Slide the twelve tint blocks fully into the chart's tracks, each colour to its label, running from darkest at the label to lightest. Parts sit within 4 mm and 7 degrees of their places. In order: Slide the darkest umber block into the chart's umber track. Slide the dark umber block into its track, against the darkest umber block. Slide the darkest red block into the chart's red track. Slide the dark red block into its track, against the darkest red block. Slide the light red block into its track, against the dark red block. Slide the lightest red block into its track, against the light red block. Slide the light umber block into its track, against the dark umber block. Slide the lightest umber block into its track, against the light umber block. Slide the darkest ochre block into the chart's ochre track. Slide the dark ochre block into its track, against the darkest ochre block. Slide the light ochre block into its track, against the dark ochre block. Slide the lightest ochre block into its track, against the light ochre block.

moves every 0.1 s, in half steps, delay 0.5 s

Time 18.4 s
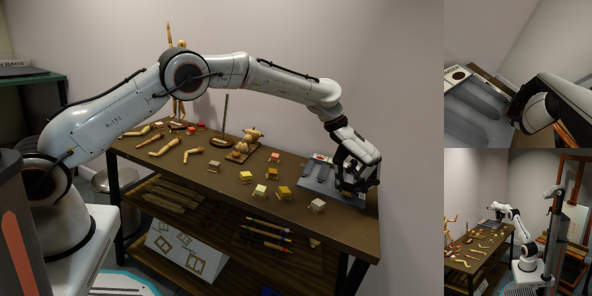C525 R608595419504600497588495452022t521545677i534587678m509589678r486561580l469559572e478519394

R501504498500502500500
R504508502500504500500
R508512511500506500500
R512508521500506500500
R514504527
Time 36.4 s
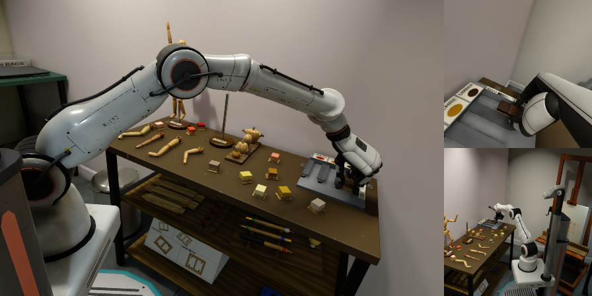C525 R614597428513596524588500452012t522542676i522588678m509564589r485561579l469560572e478518391

R463458511497486501500t500495500m499498511r500498506l501498504
R438458523495478502500m499498510l501498508
R415464532494470499500m500500503r500500503l501499506
R406478534493468501500m500500503l501499506
R399484538493466501500m500500503r500500503
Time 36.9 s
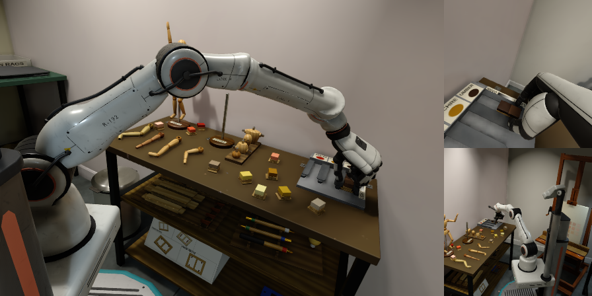C525 R614596428513596525588500452026t521534676i522598678m509564593r486560581l468559574e477517391

R400484541493466501500m500500503r500500503
R399486538493466501500m500501502r500500503
R401486539493466501500r500500503
R399486540493464501500
R401486539494464499500
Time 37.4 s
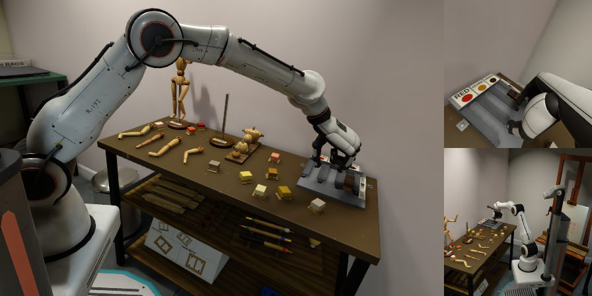C525 R594587436508597522597498475030t521531676i521602678m509561602r486558590l469555584e464503388

R399488540494464499500
R400488541494466499500
R397486543494466499500
R399486543494466499500
R399488543494464499500
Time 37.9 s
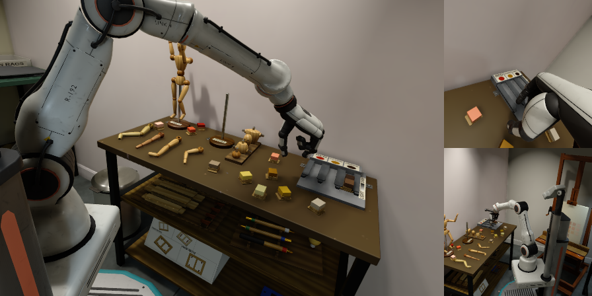C525 R567584447503599516600496507030t521531676i521602678m509562605r486558593l470555585e446491385

R399488544495464497500
R398488546495464497500
R400488547496464498500
R401488548496462498500
R405488550495462496500
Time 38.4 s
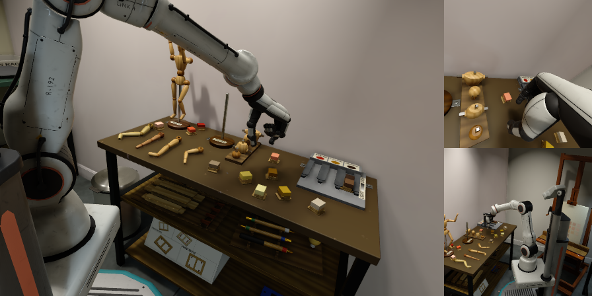C525 R541581458502599510592494538030t521531676i521602678m509562605r486558594l470555585e431485380

R409490556497464496500
R410492558497464496500
R418494560498464495500
R423496563500462496500
R431500569502462496500
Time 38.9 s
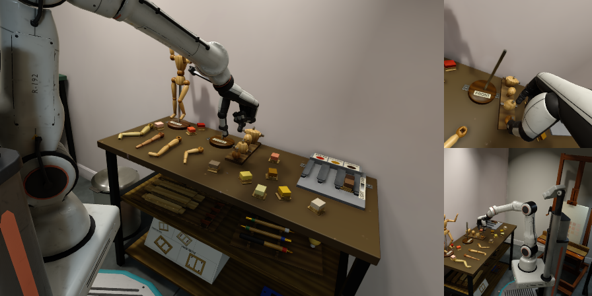C525 R514578470505600506574493567030t521531676i521602678m509562605r486558594l470555585e419483375

R442504574503464495500
R455510580504464495500
R468514585506462496500
R482520591506462496500
R495526598507464499500
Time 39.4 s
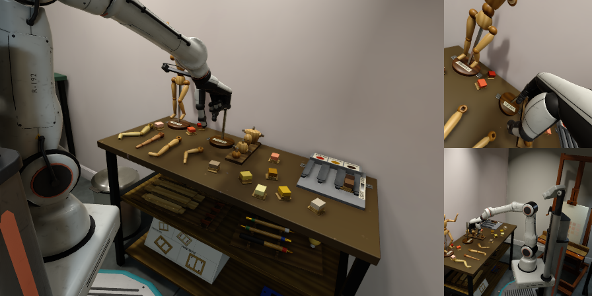C525 R492576487510599505546491588030t521531676i521602678m509562605r486558594l470555585e416482374

R505530600509464500500
R509534600510464498500
R506534594510468498500
R501534585510472498500
R497526556510480498500
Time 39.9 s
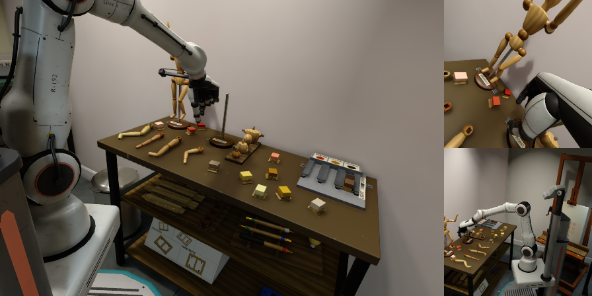C525 R483580510513599510513488598030t521531676i521602678m509562605r486558594l470555585e423485386

R496518531507490499500
R498508514
hold
hold
hold
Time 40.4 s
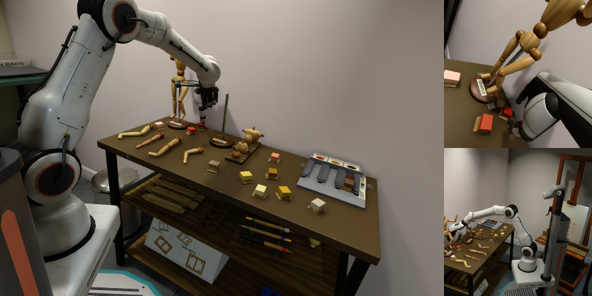C525 R485590534510598518483484597030t521531676i521602678m509562605r486558594l470555585e436496407

hold
R498498499500498500500
R498500499t500502500i500496499
R498510499501498498500t500504500i500494499
R499520497503496499500t500504500i500495500
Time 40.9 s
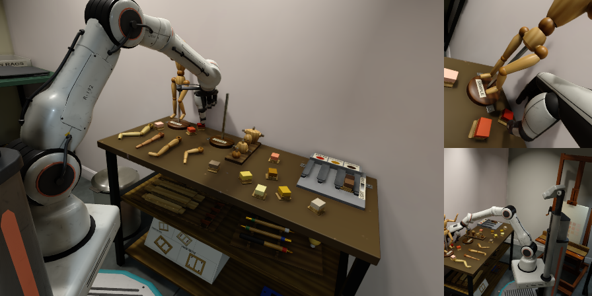C525 R484592537510597521480482596030t521531676i521602678m509562605r486558594l470555585e438498411

R499532497t500504500i500497500
R499534497500498500500t500503500i500497500
R498526499t500503500i500495500
R498512499t500503500
Rt500503500i500496500
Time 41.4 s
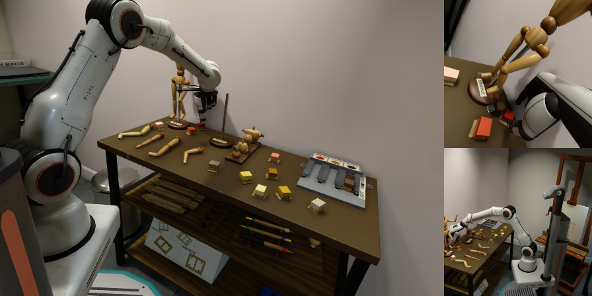C525 R484593538510597521479481596025t522533676i522599678m509562605r486558594l470555585e438499411

R499500497t500503500i500495500
Rt500504500
Ri500495500
Rt499504500i500495500
Rt499500500i500499500
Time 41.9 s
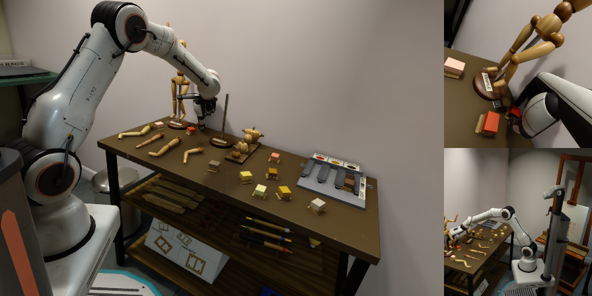C525 R484600537510597522477481596018t522538676i522593678m509562605r486558594l470555585e440501413

Rt500508498i501492497m500500498r500500498l500500498
Rt501516495i502484494m500499495r500500496l501500496
Rt502522493i503479492r500500496l501501496
R501498498i503481494m500500495r500500496l501501496
Rt502522494i503481494m500500495r500500496l501501496
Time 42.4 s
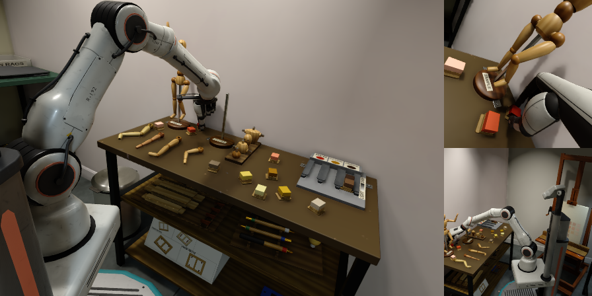C525 R484600537510597522477481596012t522542677i522588679m509562605r486558594l470555585e440501413

Rt502521494r500501496
Rm500500496r500501496l501501497
Rm500500496r500501496l500501497
R500490496
R503476495m500500496r500501496l500501497
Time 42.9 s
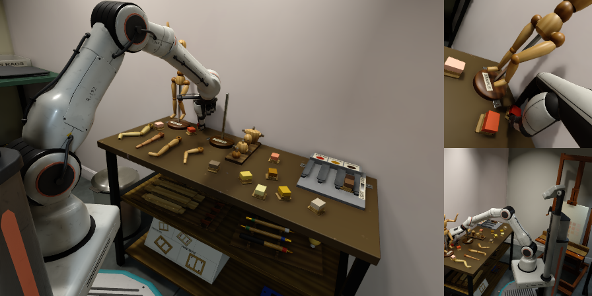C525 R484601537510597522477481596009t522543676i522586677m509562599r486558588l470556580e440501413

R517462484499508502500
R536452466495518502500m500501497r499501497l500501498
R540452450493526501500
R522460442489532499500m500502498r499502499l500501499
R502466441488534497500
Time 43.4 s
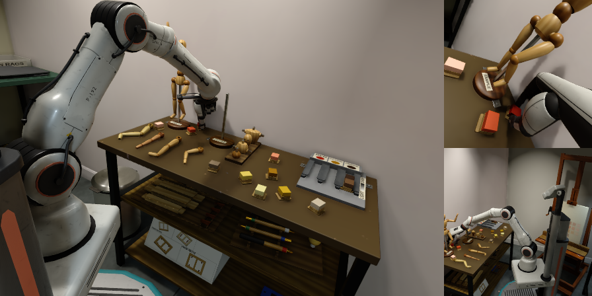C525 R484599537510597522477481596009t522543676i522587677m509562593r486558583l470558575e440500413

R486468447491532496500
R479472448491530496500
R476476448491528496500
R480478450493526497500
R483480447495528497500
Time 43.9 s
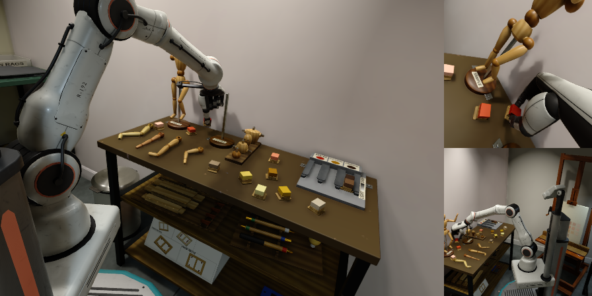C525 R491589525513598514499487599010t522543676i522587677m510564589r485560580l469559572e436494405

R491480445495530497500
R499482442495532497500
R510486438496534498500
R518490435497536496500
R529492436497538496500
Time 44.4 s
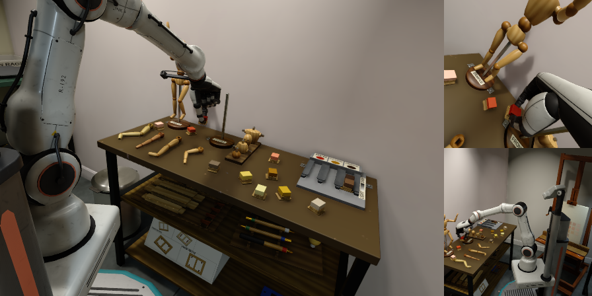C525 R487582511518598504525492596011t522543676i522587677m510564589r485561580l469560572e425487392

R539494437497538496500
R549498439499536497500
R560498440499538497500
R566502441499538497500
R571504445499538497500
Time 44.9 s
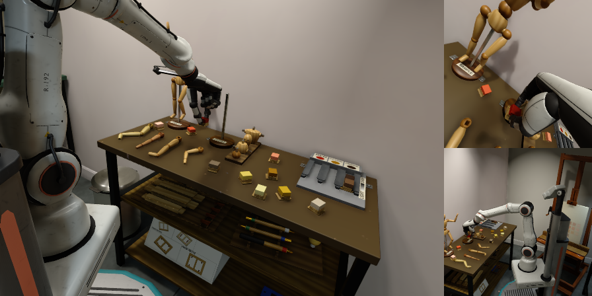C525 R489579494519598497554492584011t522543676i522587677m510564589r485561580l469560572e418483380

R574506447499538497500
R581506448500538496500
R584506450500538496500
R583508451500538496500
R583510451500536496500
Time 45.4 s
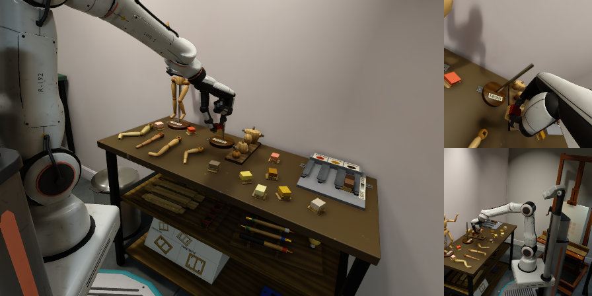C525 R504578478518598492580490560011t522543676i522587677m510564589r485561580l469560572e417483377

R585512452500536496500
R588512451500538496500
R589514454500538496500
R589516454500538496500
R590518452500538496500
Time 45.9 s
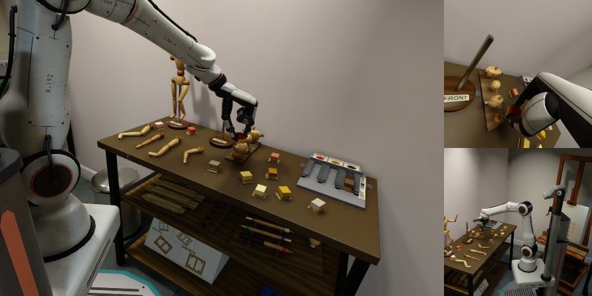C525 R525580464516598487595488529011t522543676i522587677m510564589r485561580l469560572e423484382

R586518455500536496500
R589518454501538494500
R588518456501538494500
R588518456498536495500
R585522457498536495500
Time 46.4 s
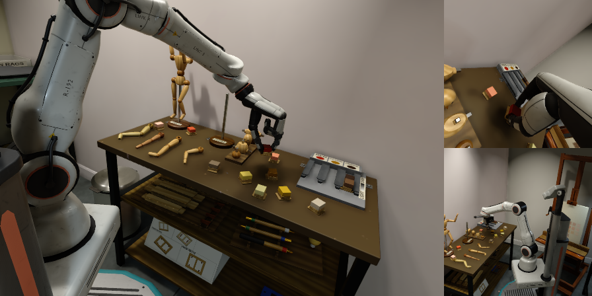C525 R549584451513598483599486494011t522543676i522587677m510564589r485561580l469560572e435489391

R580526459498534495500
R561530470499526497500
R532530484499514497500
R510520494
R501508498
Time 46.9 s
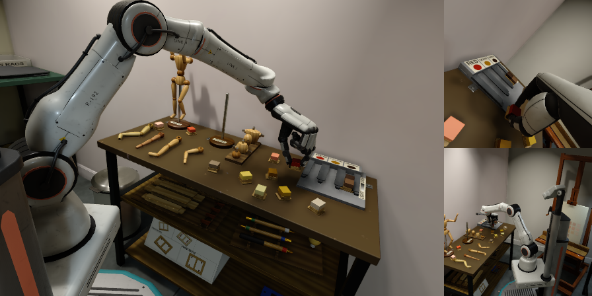C525 R573589439509598480590483461011t522543676i522587677m510564589r485561580l469560572e453500400

hold
R498500499
R498500499
hold
hold
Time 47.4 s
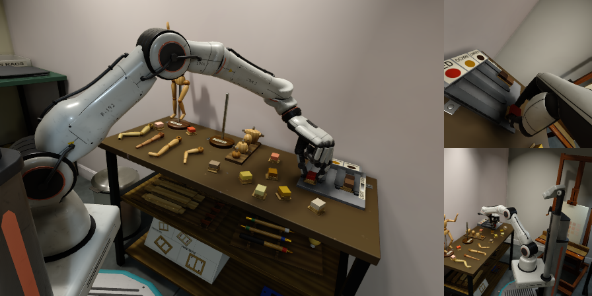C525 R584596433508597478583482447011t522543676i522587677m510564589r485561580l469560572e465512404

R499504497
R499508497
R501510498
R500506500500498500500
R500504500
hold
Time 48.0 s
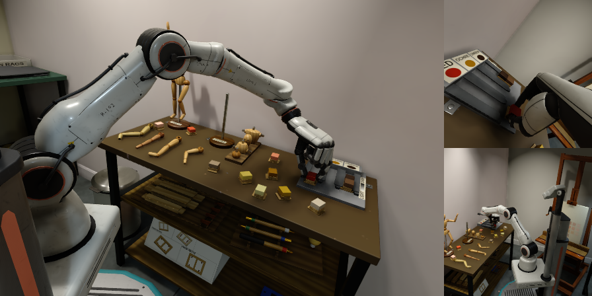C525 R584596433508597478583481447011t522543676i522587677m510564589r485561580l469560572e465512405

hold
R498504499
Rt502516496i502485496
Rt501505499i501495499
R498502499t500499500i500501500
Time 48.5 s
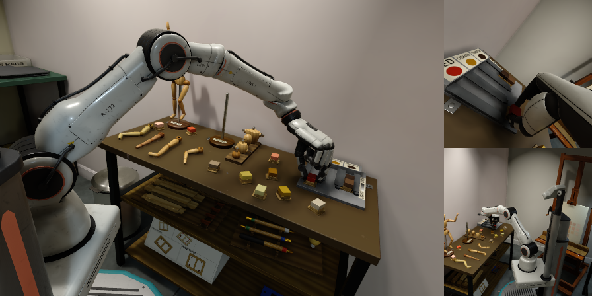C525 R584598433508597478583481448010t521544676i522587678m510564589r485561580l469560572e466512405

R498500499t500498500
Rt500498500i500501499
Rt500498500i500502500
Rt500496500i499503500
R498496499502500501500
R499494497506498501500t501498500i500503500m500498506r500500504l501498504
R500492496513494504500i500503500m500499505r500499506l500498504
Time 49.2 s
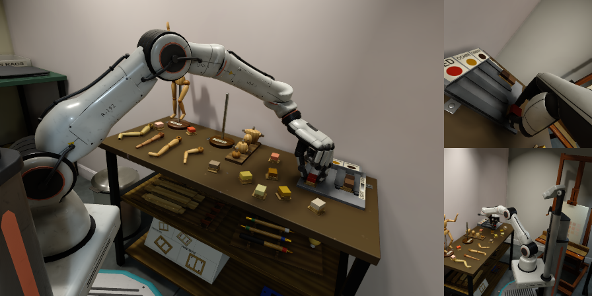C525 R584598433508597478583481448013t521542676i522589678m510564589r485561580l469560572e466512405

R500492496519492507500m499498511r501495507l500497508
R500490496521492508500m499500507r501498508l500499505
R500492496518492509500m499500506r500501505l501500504
R500492496513494506500t500500501m500500503r499501505l501500502
R499496497509496504500m500500503l501500502
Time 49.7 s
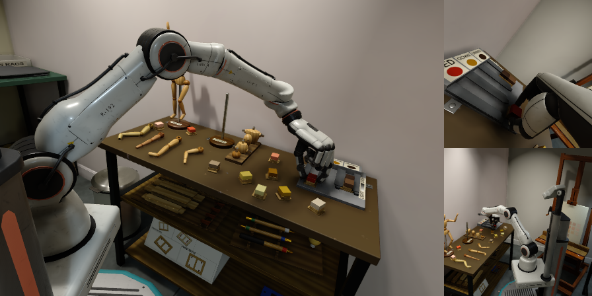C525 R584598433507598481584484448019t521538676i521593678m510563592r485560582l469558574e466511404

R498496499m500500503l500500502
Rm500500503r500499502l500500502
Rm500500503
Rl501499501
Rt500504500i500497500l501499501
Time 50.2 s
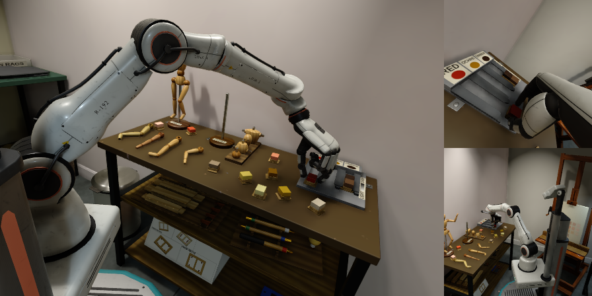C525 R584597433501600496588497452019t522538677i521596678m509562601r486558591l469557581e464507398

Rt500506500i500495500
Rt500506500i500495500
Rt500505500i500495500
Rt499505500i500495500
Rt500504499i500496499
Rt501512496i502488496m500500497r500501497l501500498
Rt502520493i503481493m500500495r500500496l501501496
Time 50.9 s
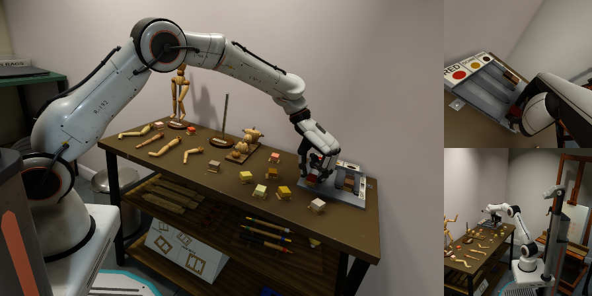C525 R584597433501600498588498453015t522541677i522594678m509561605r486557594l470556584e464507397

R500498500t502522493i503479493r500500496
R501500503t502522493i503479493m500500495r500500496l501501496
R503500508m500500496r500500496l501501497
R507500519m500500496r500501496l501501497
R512500526m500500496r500501496l500501497
